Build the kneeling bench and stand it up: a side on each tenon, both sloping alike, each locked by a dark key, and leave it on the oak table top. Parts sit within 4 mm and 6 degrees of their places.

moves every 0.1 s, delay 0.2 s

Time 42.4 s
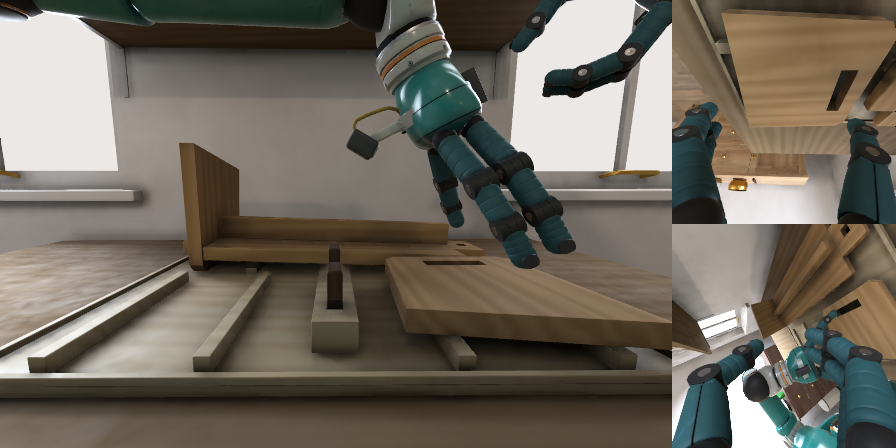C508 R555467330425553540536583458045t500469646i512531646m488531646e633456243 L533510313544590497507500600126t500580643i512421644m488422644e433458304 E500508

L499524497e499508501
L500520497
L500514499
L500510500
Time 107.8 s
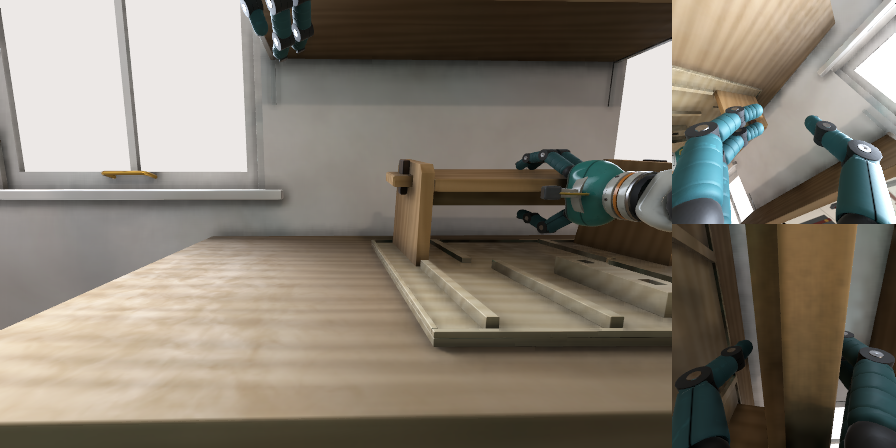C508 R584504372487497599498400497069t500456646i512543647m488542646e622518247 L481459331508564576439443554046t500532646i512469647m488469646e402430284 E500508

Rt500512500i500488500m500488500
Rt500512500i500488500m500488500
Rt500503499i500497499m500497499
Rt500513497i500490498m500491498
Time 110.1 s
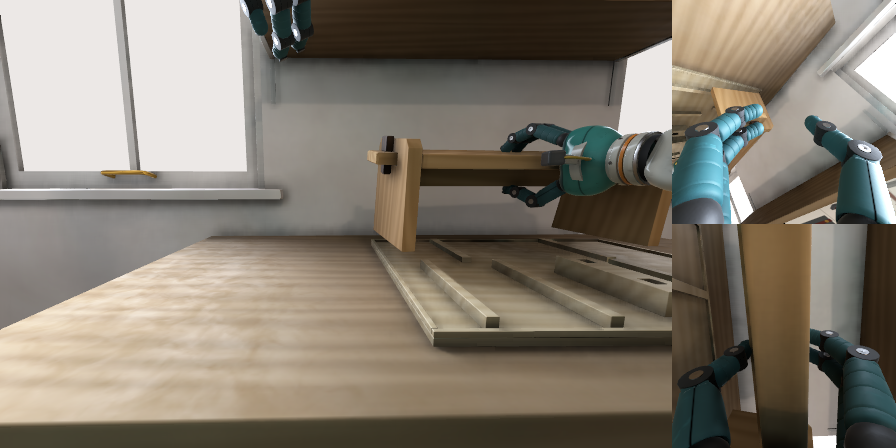C508 R571494368466498594498400497050t500459646i512527646m488527645e628505248 L481459331508564576439443555046t500532646i512469647m488469646e402430283 E500508

R463497488501481500500
R462497488501481500500
R462497489500481500500
R462496490500481500500
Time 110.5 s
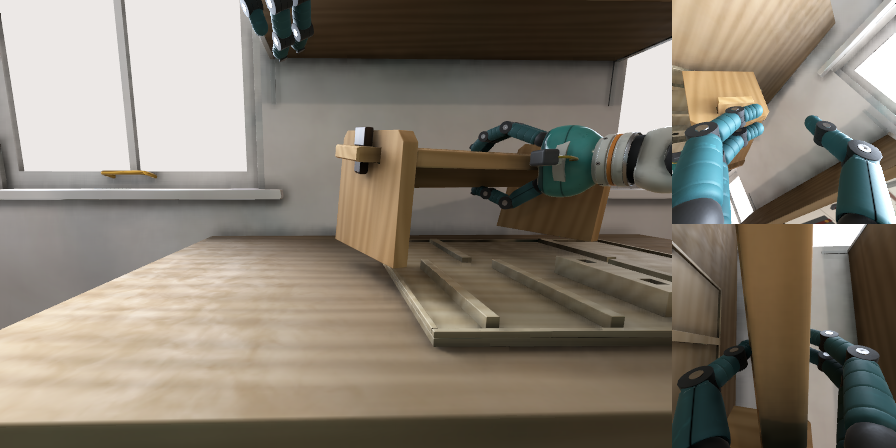C508 R555494363442498582499400496050t500459646i512527646m488527645e629497252 L481459331508564576439443555046t500532646i512469647m488469646e402430283 E500508

R462496490500481501500
R462496491500481501500
R461496492500481500500
R460495492501481500500
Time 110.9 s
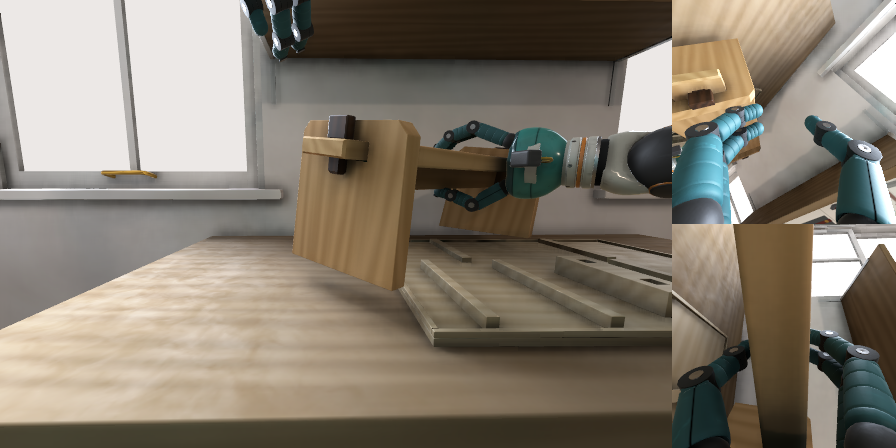C508 R540495359424498565500400497050t500459646i512527646m488527645e628491259 L481459331508564576439443554046t500532646i512469647m488469646e402430283 E500508

R460495492501481500500
R461495493501481500500
R461494494500481500500
R461495495500481500500
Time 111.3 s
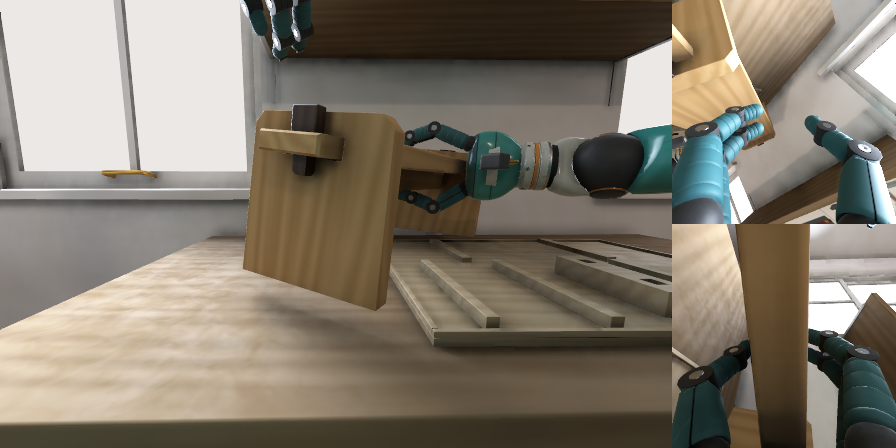C508 R521495355408498538501400496050t500459646i512527646m488527645e619486273 L481459331508564576439443554046t500532646i512469647m488469646e402430283 E500508

R462495496500482500500
R465497496501484501500
R469498497501486501500
R474501498500488500500
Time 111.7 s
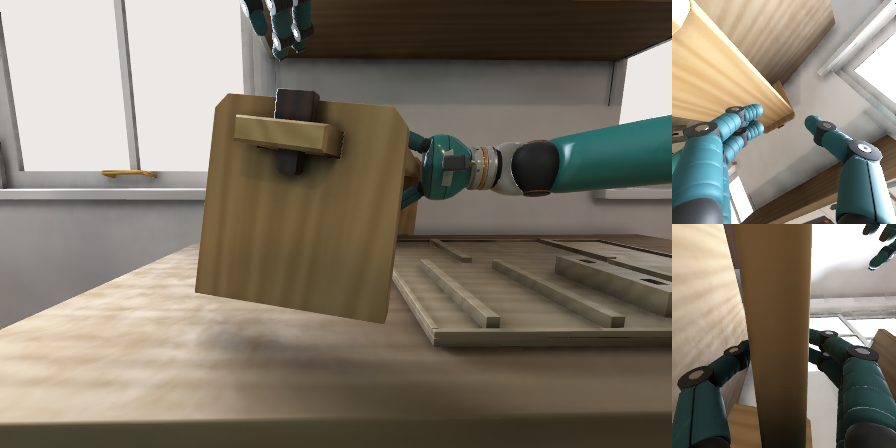C508 R505496353401498512502400497050t500459646i512526646m488526645e606486286 L481459331508564576439443554046t500532646i512469647m488469646e402430283 E500508

R478502498500490500500
R483504498500493500500
R487504499500495500500
R492505499500497501500
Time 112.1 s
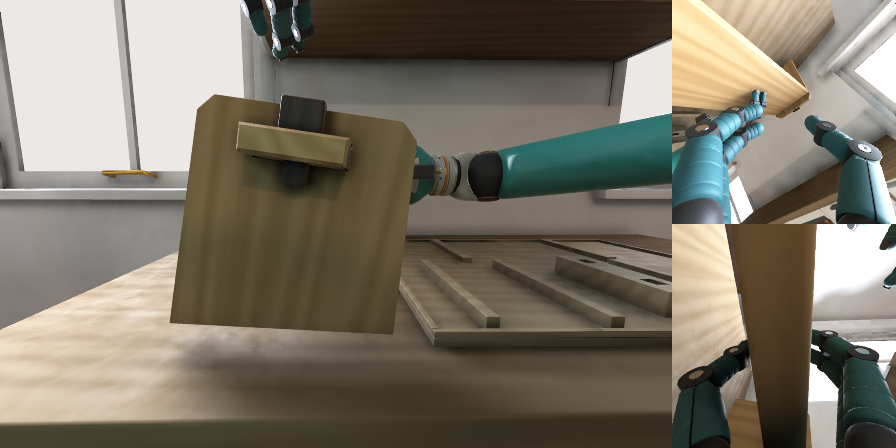C508 R495499352400498496502400497050t500459646i512526646m488526645e595488293 L481459331508564576439443555046t500532646i512469647m488469646e402430283 E500508

R495505499500498501500
R498505499
R499504499
R500503499
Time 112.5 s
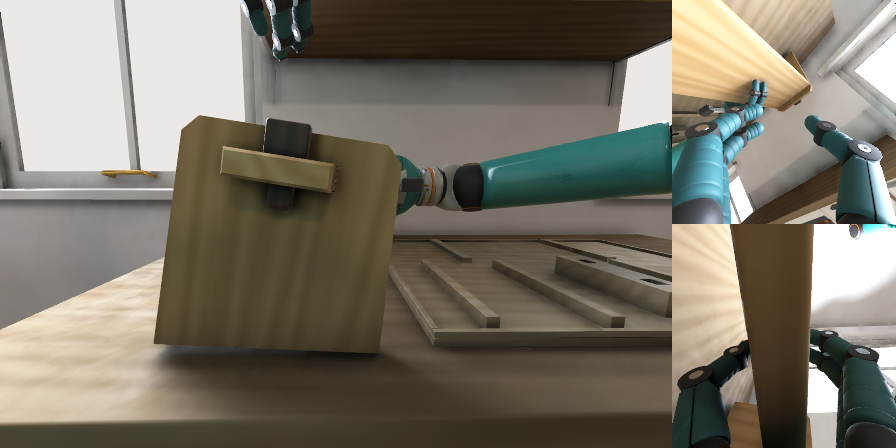C508 R492502352400498493502400497050t500459646i512526646m488526645e591489294 L481459331508564576439443555046t500532646i512469647m488469646e402430283 E500508

R500501499
R500502500
R500503500
hold
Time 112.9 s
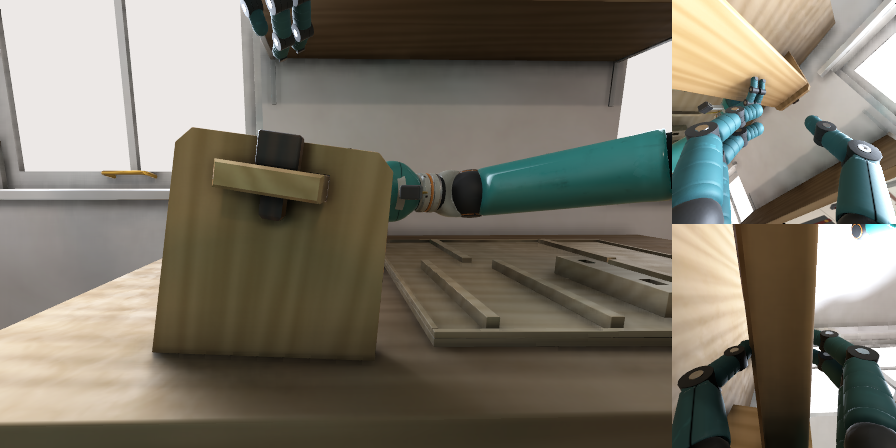C508 R492504352400497493503400497050t500460646i512527646m488527646e590491295 L481459331508564576439443554046t500532646i512469647m488469646e402430283 E500508

hold
Rt500530492i500483495m500483495
hold
R500503499t500523495i500487496m500487497
Rt500508499i500495499m500495499
R501502500t500499500i500501500m500501500
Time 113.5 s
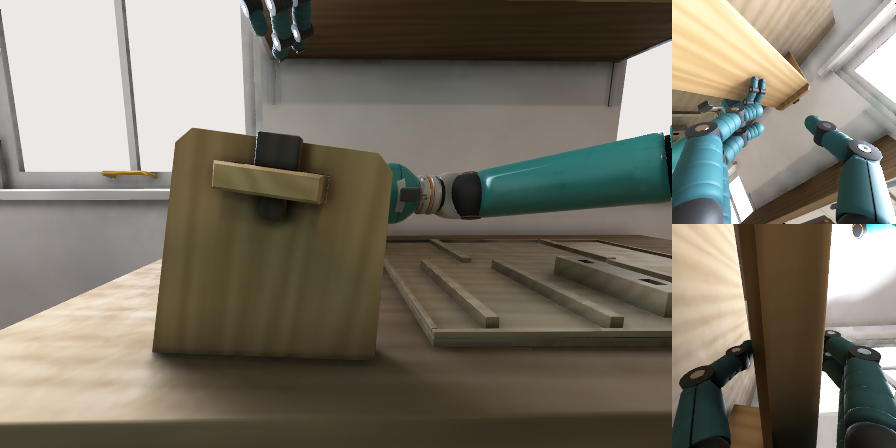C508 R492505352400497493503400497050t500462645i512529646m488529646e590491295 L481459331508564576439443554046t500532646i512469647m488469646e402430284 E500508

Rt500497500i500501500m500501500
Rt500496500i500502500m500502500
Rt500496500i500503500m500503500
Rt500489500i500516500m500516500
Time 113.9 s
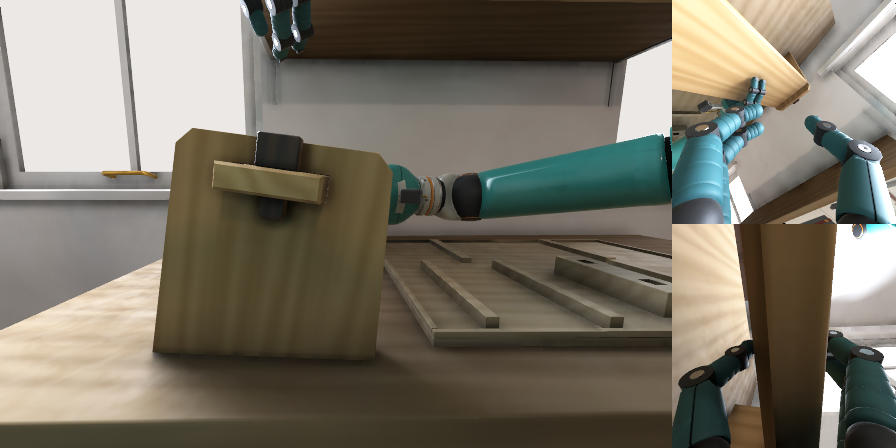C508 R492505352400497493503400497055t500460645i512532646m488532646e590492295 L481459331508564576439443554046t500532646i512469647m488469646e402430284 E500508

Ri500518500m500518500
Rt500495500i500512500m500513500
Rm500505500
hold
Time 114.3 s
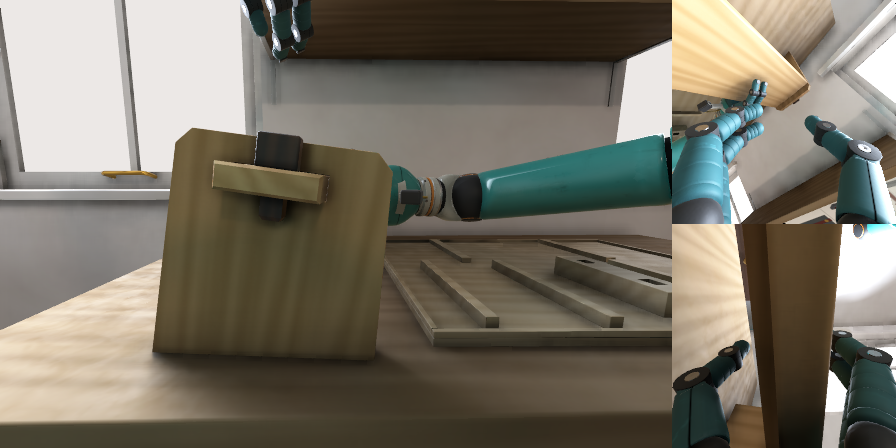C508 R492505352400498493503400497080t500450646i512547647m488547646e590492295 L481459331508564576439443554046t500532646i512469647m488469646e402430284 E500508

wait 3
R500499500
hold
R501499500
R510500500
R521500501
R531501503
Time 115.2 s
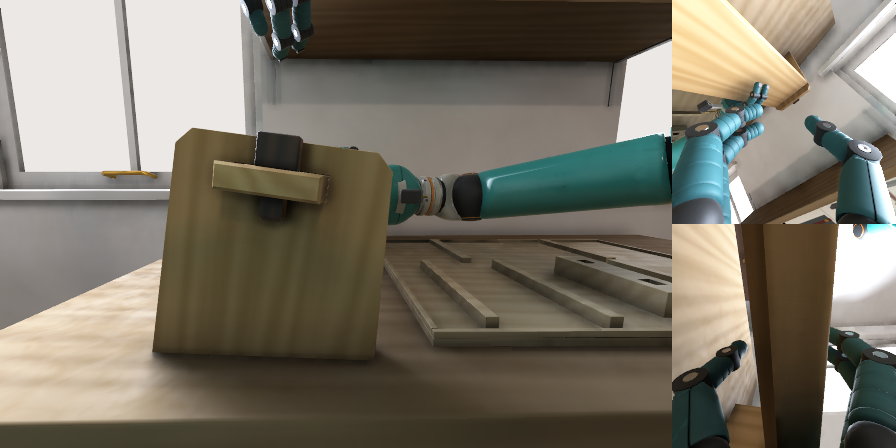C508 R493505352400498493503400497082t500450646i512549647m488549646e591491294 L481459331508564576439443554046t500532646i512469647m488469646e402430284 E500508

R538501503
R541501503
R540499502
R537494493
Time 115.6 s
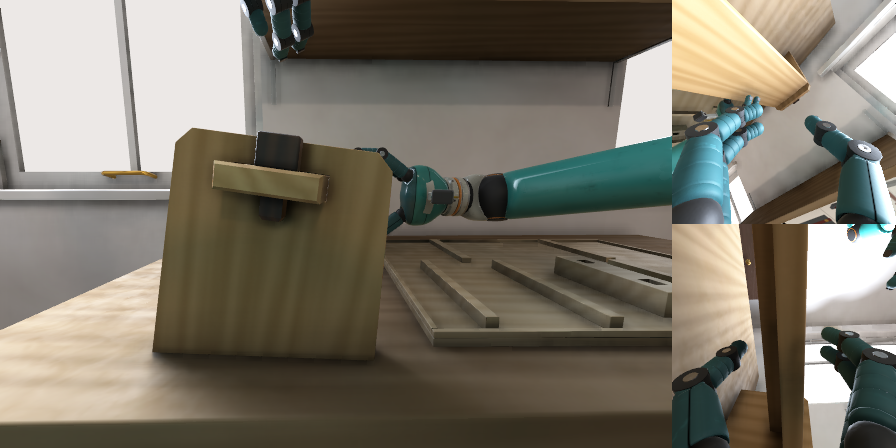C508 R507505353400498493503400497082t500450646i512549647m488549646e598491291 L481459331508564576439443554046t500532646i512469647m488469646e402430284 E500508

R532487482
R524481472
R517480467
R511482471
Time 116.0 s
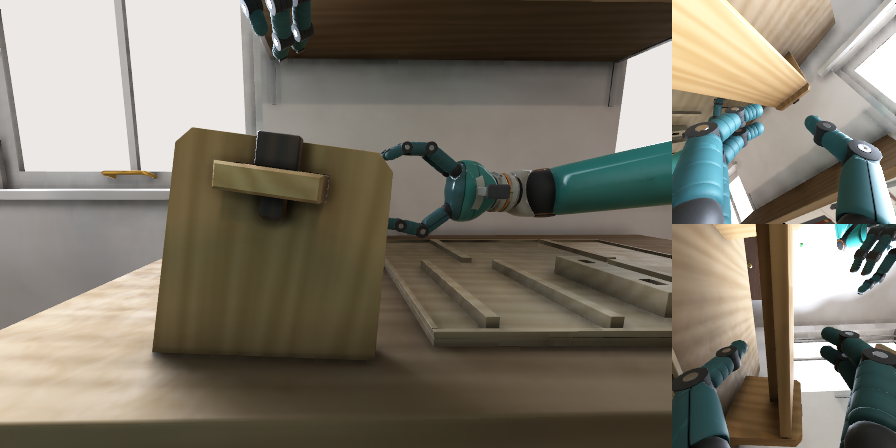C508 R522502348400498493503400497082t500450646i512549647m488549646e610486283 L481459331508564576439443555046t500532646i512469647m488469646e402430284 E500508

R507487479
R504493489
hold
hold
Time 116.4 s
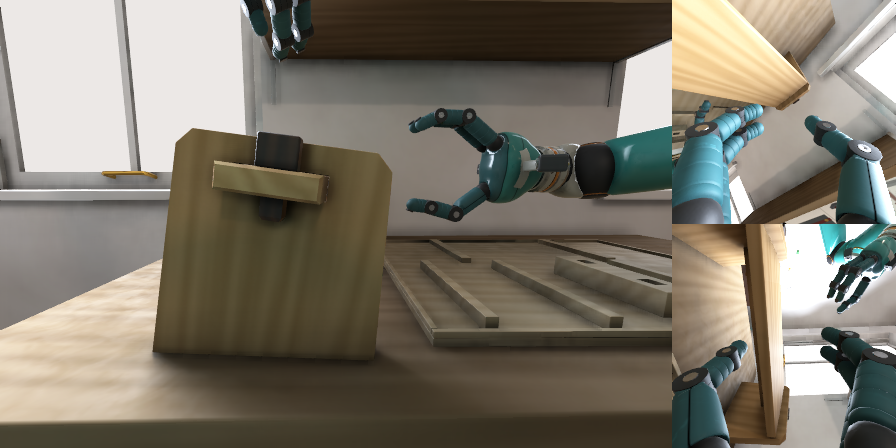C508 R526495337400498493502400497082t500450646i512549647m488549646e618482276 L481459331508564576439443554046t500532646i512469647m488469646e402430284 E500508

R499500500
hold
hold
hold
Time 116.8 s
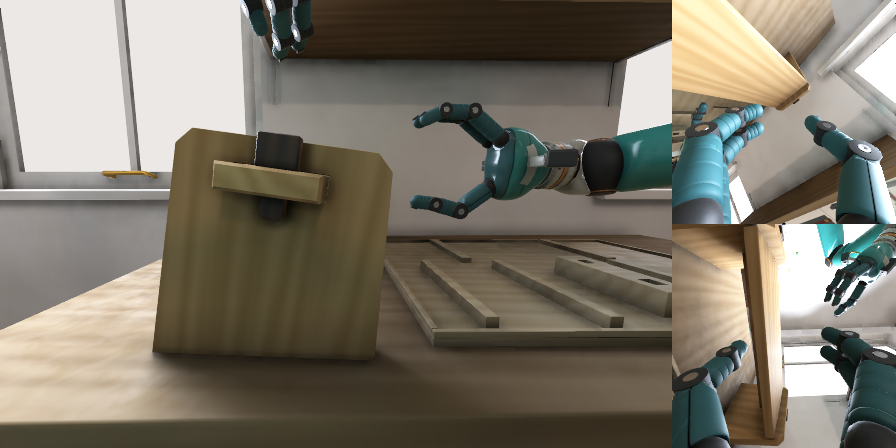C508 R527495337400498493503400497082t500450646i512549647m488549646e618482276 L481459331508564576439443554046t500532646i512469647m488469646e402430284 E500508

hold
hold
hold
hold
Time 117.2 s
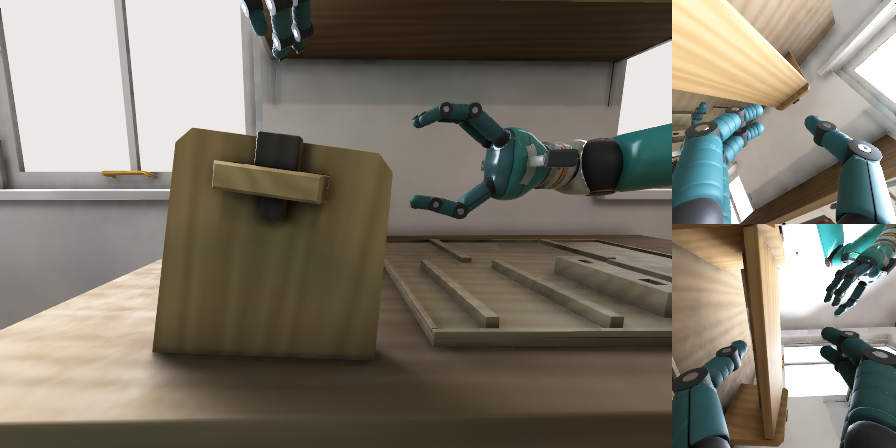C508 R527495337400498493503400497082t500450646i512549647m488549646e618482276 L481459331508564576439443554046t500532646i512469647m488469646e402430284 E500508

hold
hold
hold
hold
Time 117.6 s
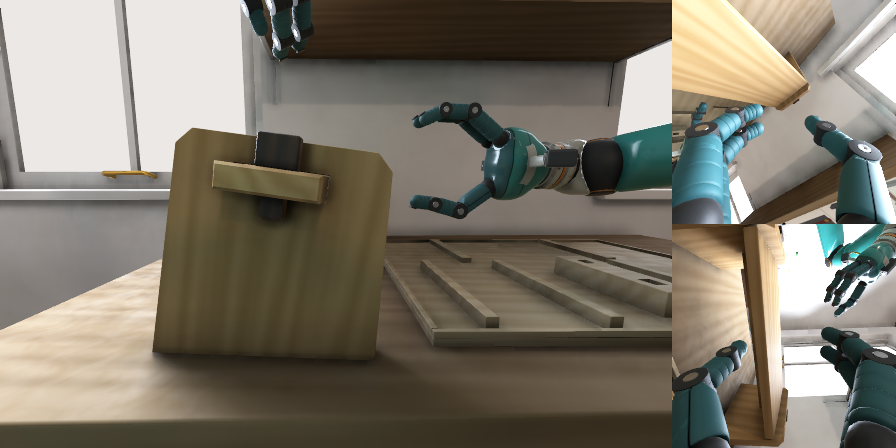C508 R527495337400498493503400497082t500450646i512549647m488549646e618482276 L481459331508564576439443554046t500532646i512469647m488469646e402430284 E500508

done
